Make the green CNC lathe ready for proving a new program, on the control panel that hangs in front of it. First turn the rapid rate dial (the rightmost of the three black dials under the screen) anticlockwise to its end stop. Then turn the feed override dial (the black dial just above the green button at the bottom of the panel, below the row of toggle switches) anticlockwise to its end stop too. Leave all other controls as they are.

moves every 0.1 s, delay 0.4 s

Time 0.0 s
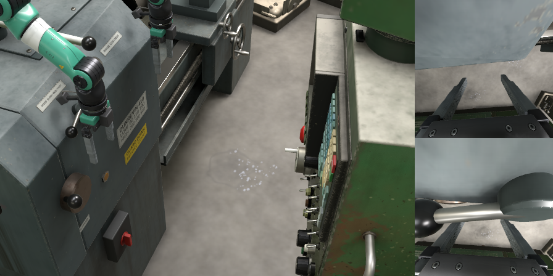C545 R431753492500600500535500594080e391648508 L467753586500600500536500593080e426648601

hold
R504499497499500498500 L504497494499501499500
R510497491498499496500 L510492484499503496500
R517493484497499493500 L517485470497506494500
R523490478496498491500 L522479458496508491500
R527488473495498489500e489511495 L524475450495509490500
R528486471495498488500e483520498 L524472446495509489500
R526485471494498488500e481522499 L521471444495509489500
R524483472494498489500e485516498 L518470444495509490500
R522483473494499489500e488512497 L516471446494509490500e492496482
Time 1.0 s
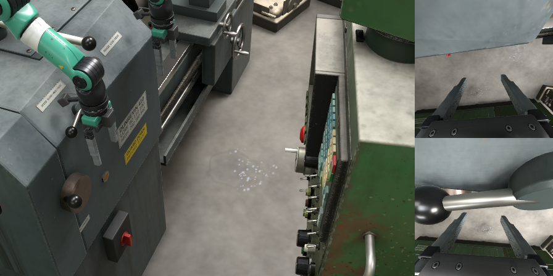C545 R435751489506600498534500594080e391647506 L471749579505600498540500592080e426647598

R519483475494499490500e490510497 L512473450494508491500e489504486
R517484477494499491500e491508498 L509474454495508492500e488506488
R516482476494499491500 L506473453495508492500e489503487
R516479474493499490500 L506469448494509492500e491498485
R516476472492498490500 L504465443493509491500e491496483
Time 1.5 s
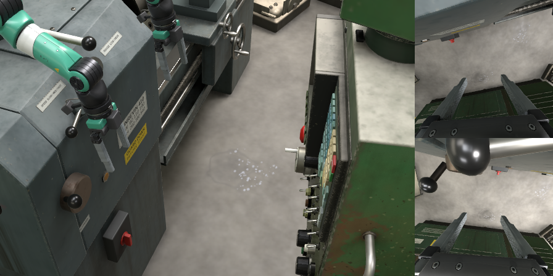C545 R445745478521597491532502595080e385653505 L479738558518598490551499586080e424643590

R516474471492498489500 L501462440492509491500e490495482
R514474472492499490500 L498463442492509491500e489496483
R511476476493499491500 L497467449493508492500e490496485
R508482482494499494500 L497475462495506494500
R504489489 L498485477
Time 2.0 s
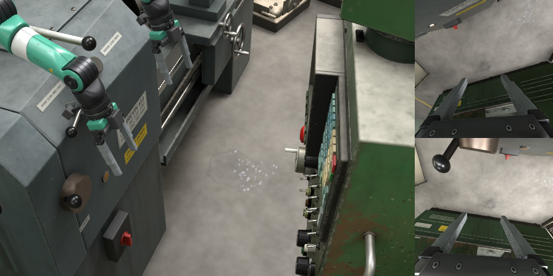C545 R452738468533593483531506595080e382657504 L481727539527594480560499580080e420643584

R502495495498500498500 L499492489
hold
hold
hold
hold
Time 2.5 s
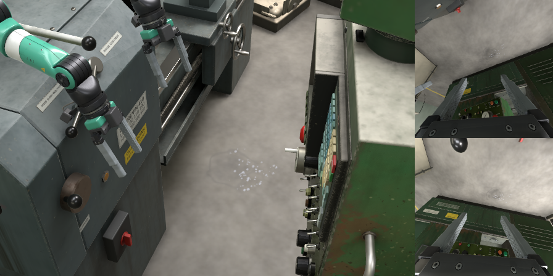C545 R456729460543587476530511595080e379659503 L481715521534589470567499574080e417641578

B500498501
B501492506
B503484512
B505475519
B507466525
B509458531
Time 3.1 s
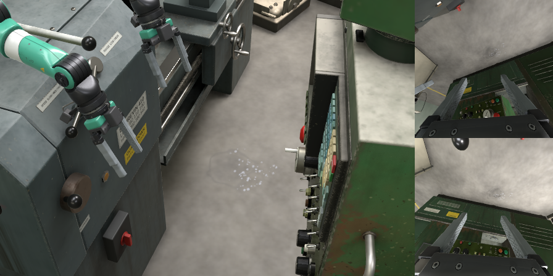C545 R456729459543587475530512595080e378659503 L480714520534589470567499574080e417641578

B511450537
B512444542
B513439546
B515435549
L500500500 B516431552
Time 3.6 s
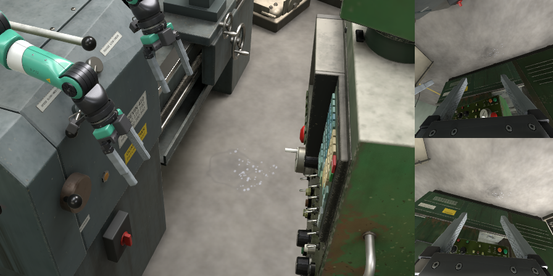C545 R463729452545587479522512597080e381659492 L482714515537589472561499579080e414641569

B517428554
B517427555
B517427555
B516428554
B516430553
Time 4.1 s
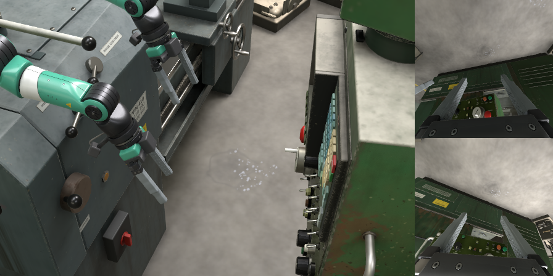C545 R479729440548587487506512599080e392659466 L488714505541589479547499588080e412641547

B515433550
B514437547
B513442543
B511448539
B510455534
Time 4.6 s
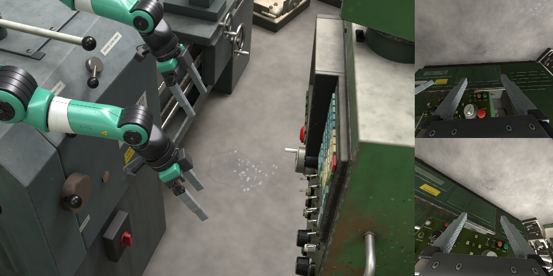C545 R500729429550587496487512598080e409659438 L496714495544589487529499596080e412641522

B508462528
B506470522
B503479516
B502489509
hold
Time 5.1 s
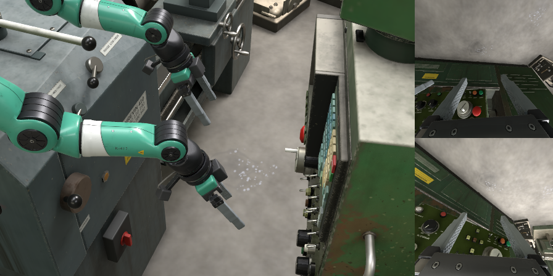C545 R516729424550587503473512595080e426659419 L503714488545589494515499599080e417641503

hold
hold
hold
hold
R500501500 L500501500
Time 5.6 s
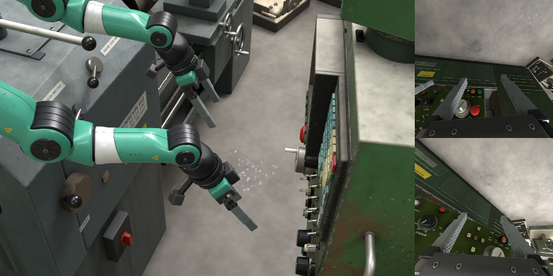C545 R521729424550587505469512594080e432659414 L505714487546589496511499599080e419641496

R500505500e500505500 L500505500e500505500
R500511500e500511500 L500510500e500511500
R500518500e500519500 L500518500e500519500
R500525500e500524500 L500525500e501523500
R500531500e501526500 L500532500e503522500
R500534500e502527500 L500534500e505520499
R500533500e502527500 L501533500e504521500
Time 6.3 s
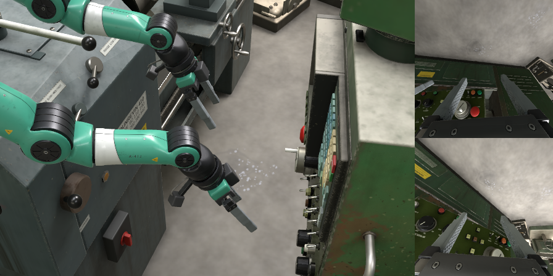C545 R521731424550587505469512594080e432660414 L505716487546589496511499599080e419642497

R500531500e501528500 L501530500e502525500
R500530500e500529500 L500529500e501527500
R500530500e500529500 L500529500e501527500
R500530500e500529500 L500530500e501526500
R500529500e500530500 L500529500e500529500
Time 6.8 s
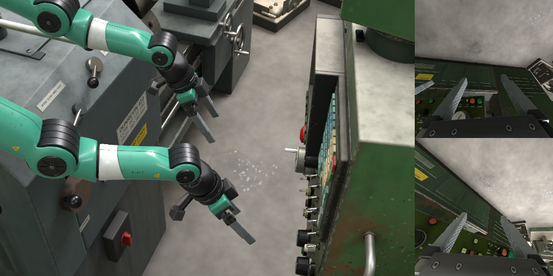C545 R521743424550587505469512594080e432669414 L505728487546589495511499599080e420650496

R500529500e500529500 L500529500e500529500
R500527500e499529500 L500528500e499532500
R500528500e499529500 L500528500e499531500
R500529500e500529500 L500529500e501528500
R500529500e500529500 L500529500e500528500
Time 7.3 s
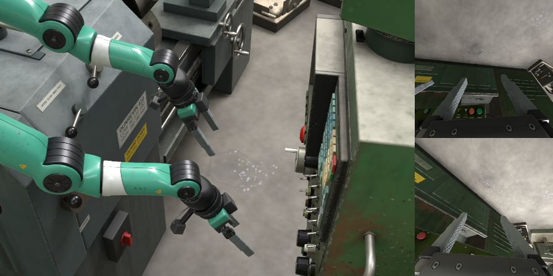C545 R521754424550587505469512594080e432681414 L505739487546589495511499599080e420661496

R500529500e500529500 L500529500e501528500
R500528500e500529500 L500529500e500529500
R500528500e500529500 L500528500e500529500
R500527500e499529500 L500527500e499531500
R500525500e498530500 L500524500e496535500
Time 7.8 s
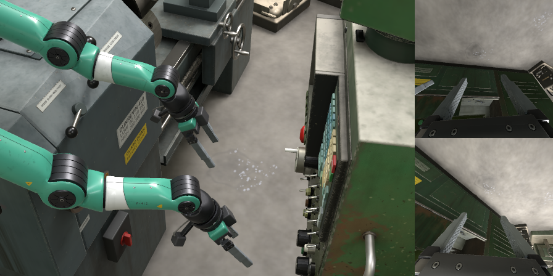C545 R521765424550587505469512594080e432692414 L505750487546589496511499599080e420672496

R500519500e498528500 L500519500e495535501
R500513500e498520500 L500513500e496525500
hold
hold
hold
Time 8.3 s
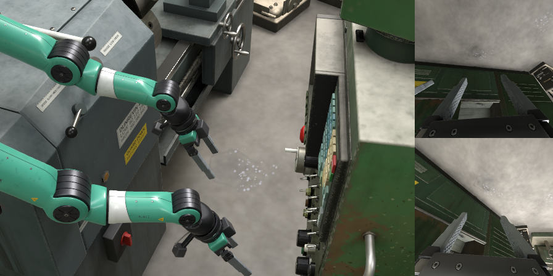C545 R521776424550587505469512594080e432703414 L505761487546589496511499599080e420684496

R500500500
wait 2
R505494500498500497461
R511486499496501493500
R520474499493502487500
R525464499491503483500
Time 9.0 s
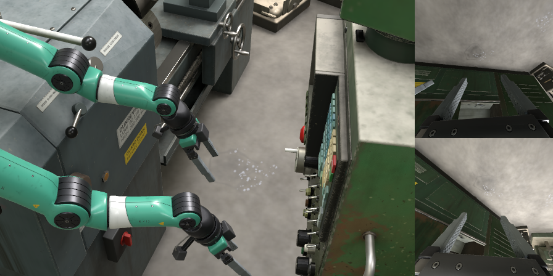C545 R521778424550587505469512594080e432708414 L505763487546589496511499599080e419690496

R528455500490503480500
R528449503490503478500
R527444504490503477500
R525441506491503476500
R521438507492503475500
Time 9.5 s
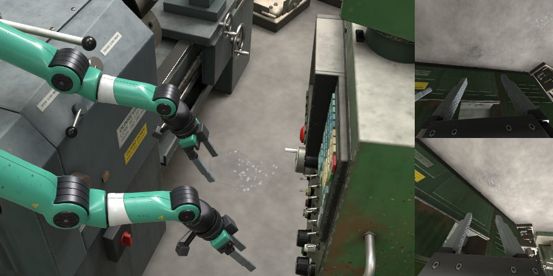C545 R525771423558581500472520594049e430709415 L505763487546589496511499599080e419690497

R518435509493502475500
R515433511494502475500
R512431512495501475500
R509430513496501474500
R506428514496501474500
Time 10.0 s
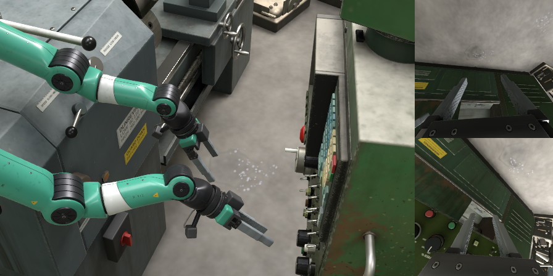C545 R535750425579560488485539591041e427711419 L505763487546589496511499599080e419690497

R505427515497500474500
R507428515497500475500
R515437512498499478500
R525449509498498482500
R531467504499498488500
